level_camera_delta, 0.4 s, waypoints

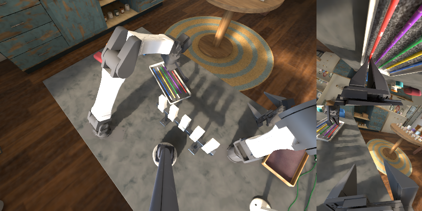R 430 505 307, -27 35 90, 77 -48 42, 75. L 79 609 572, -7 84 54, -89 19 -41, 5. Camera 627, 0 88 48, 100 0 0

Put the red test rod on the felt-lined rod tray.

R500500500500500500500 L502499501501500499515
